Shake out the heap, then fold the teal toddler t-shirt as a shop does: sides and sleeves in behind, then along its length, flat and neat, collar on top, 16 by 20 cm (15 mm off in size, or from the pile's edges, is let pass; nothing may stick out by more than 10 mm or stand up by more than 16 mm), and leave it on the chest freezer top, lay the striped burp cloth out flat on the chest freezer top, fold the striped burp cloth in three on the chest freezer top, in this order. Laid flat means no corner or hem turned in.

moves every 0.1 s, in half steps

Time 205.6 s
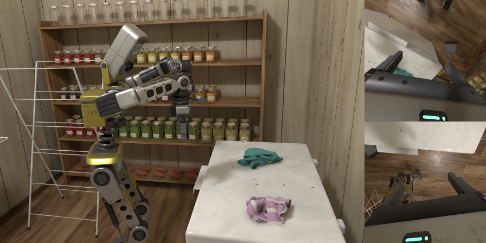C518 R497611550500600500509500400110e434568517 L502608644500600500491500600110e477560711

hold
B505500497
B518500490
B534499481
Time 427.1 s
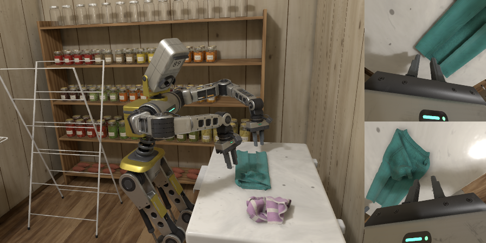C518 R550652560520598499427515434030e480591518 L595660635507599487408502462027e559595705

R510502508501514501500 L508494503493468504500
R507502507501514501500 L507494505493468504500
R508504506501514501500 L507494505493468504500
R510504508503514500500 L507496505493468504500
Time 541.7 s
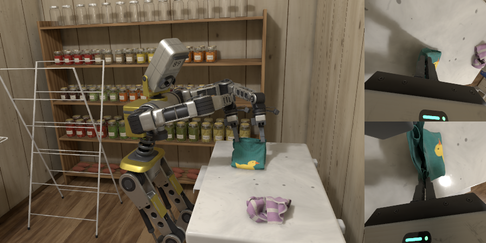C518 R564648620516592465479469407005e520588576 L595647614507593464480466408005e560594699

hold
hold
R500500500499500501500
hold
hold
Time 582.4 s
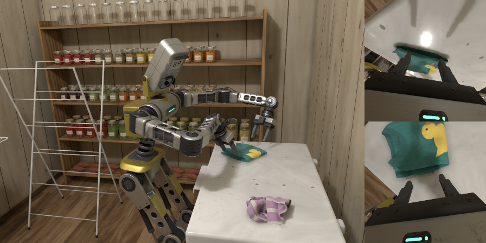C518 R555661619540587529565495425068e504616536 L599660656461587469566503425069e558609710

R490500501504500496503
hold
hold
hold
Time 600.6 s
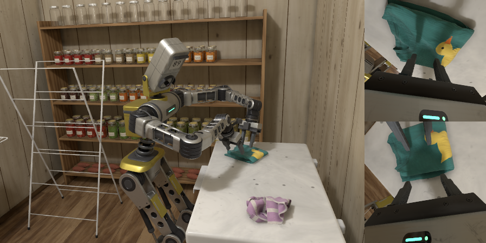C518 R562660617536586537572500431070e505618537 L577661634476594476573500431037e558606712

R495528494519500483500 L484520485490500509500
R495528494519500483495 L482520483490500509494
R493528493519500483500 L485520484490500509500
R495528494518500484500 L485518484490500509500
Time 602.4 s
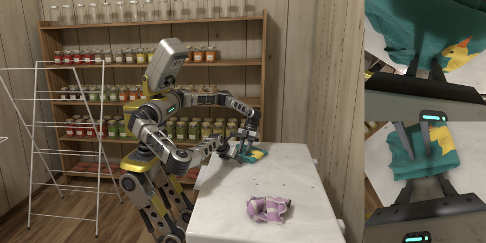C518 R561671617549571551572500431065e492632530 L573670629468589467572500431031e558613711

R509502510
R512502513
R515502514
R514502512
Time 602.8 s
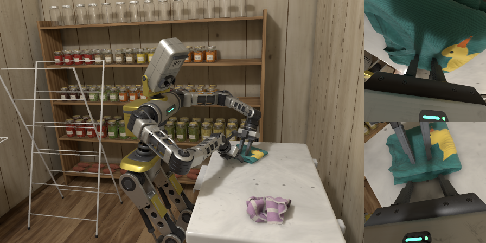C518 R563671619549571551572500431065e495632532 L573670629468589467572500431031e558613711

R513502515
R513502515
R512502513
R514502512
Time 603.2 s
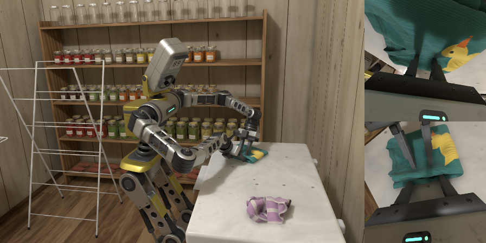C518 R566671622549571551572500431065e497632534 L573670629468589467572500431031e558613711

R512502513
R512502513
R511502512
R510502508
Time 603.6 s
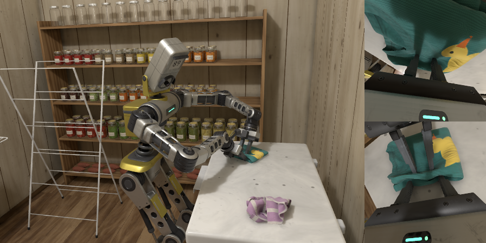C518 R568671624549571551572500431065e499632537 L573670629468589467572500431031e558613711

hold
hold
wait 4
L497484500503500500500
L495468497
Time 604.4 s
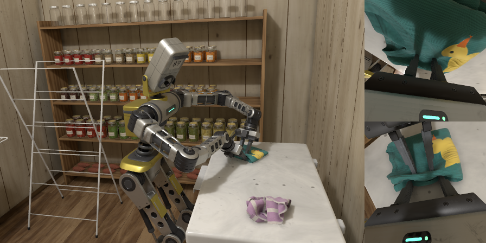C518 R568671624549571551572500431065e500632537 L572669629468589467572500431031e558612711

L487472485
L480490478
L483506481
L489514488
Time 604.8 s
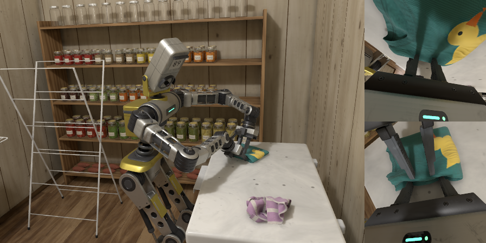C518 R568671624549571551572500431065e500632537 L569666626468589468572501431031e558611709

R501502501500500500500 L495518494
L496516496
L497512497
hold
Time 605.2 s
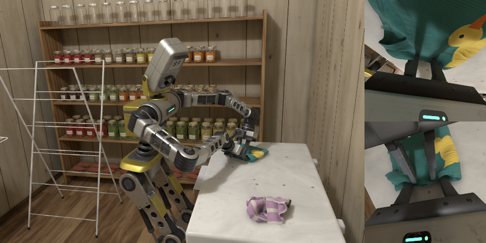C518 R568671624549571551572500431065e500632537 L568668625469589467572500431031e558612709

hold
hold
hold
hold
hold
L497508500
hold
hold
L499508499
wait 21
R492498494
R485494486
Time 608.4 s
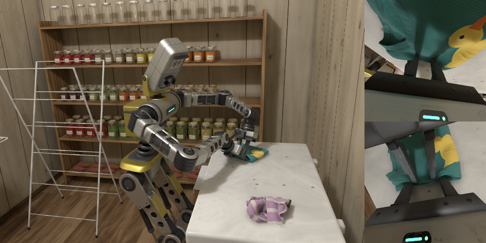C518 R567671623549571551572500431065e499632537 L568669625468589467572500431031e558612709

R480490481 L499508499
R480484478
R479484476
R479486476
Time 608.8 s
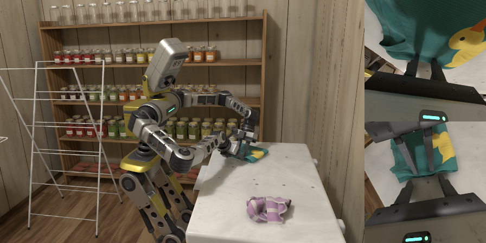C518 R562668619549571551572500431065e495631532 L568669624468589468572500431031e558613709

R487492485
hold
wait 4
L500504500
hold
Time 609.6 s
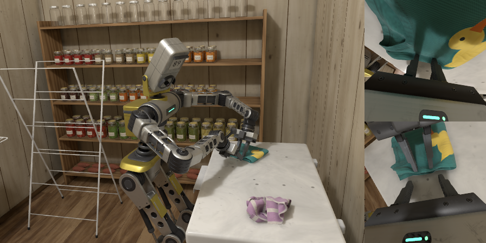C518 R561668617549571551572500431065e494630530 L568669624468589468572501431031e558613709

L500506500
L500506500
hold
L499506501
hold
L500508500
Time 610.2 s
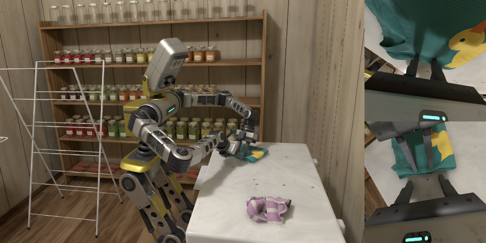C518 R561668617549571551572500431065e494630530 L568670624468589467572500431031e558613709

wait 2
L499506501
hold
R500498500499500501505 L501502501501500499504
R499488499493500507500 L505488506
R499480499487500512505 L509476510500500500507
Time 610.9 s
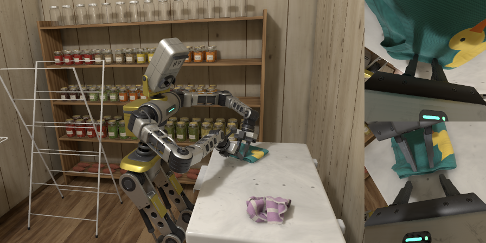C518 R561667617548573549572500431070e495628530 L568669625469589468572500431035e558612709

R500476497484500515500 L511466512
R500476500484500515505 L515466516501500499513
R503480503482500516500 L523472525507502493500
R507484507482500516505 L531482534513500488514
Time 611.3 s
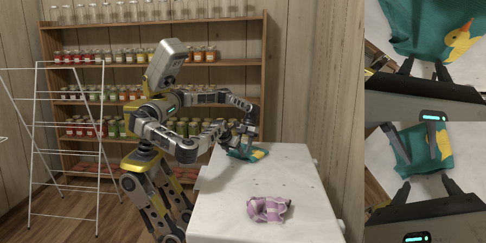C518 R561662617539583540572500431080e502621534 L572662629470590469572500430053e558609711

R507486510482500516500 L533486537516500485500
R507486510481500517505 L532486539516500485513
R508484509482500519500 L533484537515500487500
R509484510482500519507 L533484537515500487510
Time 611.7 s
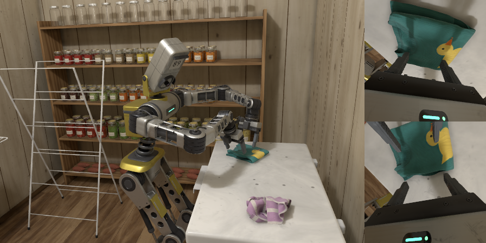C518 R563659619527592528572500431090e510614543 L579659637480596480572500431080e558605712

R511488512482500516500 L532488536513500488500
R512492513482500516506 L529490533513500488510
R513492515484500515500 L529494533513500488500
R513492515484500515507 L530492530513500488510
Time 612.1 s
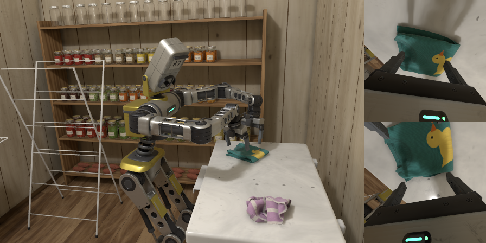C518 R565657622517597518572500431103e516609554 L585657643488599488572501431100e557602713

R512492513482500516500 L530492530513500488500
R511492512485500513500 L526494525511500488500
R507496507491500508500 L515496516
hold
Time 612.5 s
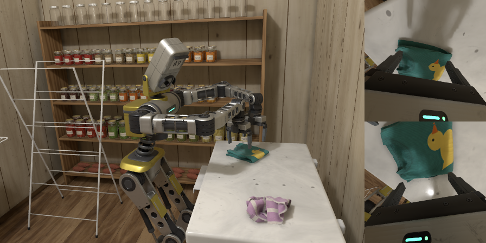C518 R568655624506600506572500431110e520605564 L591656649497600496572500431110e557600714

hold
R508504512506500495487 L501504504494500508495
R516508526510500491475 L504508513485500516490
R517510533512500489500 L505510517479500519500
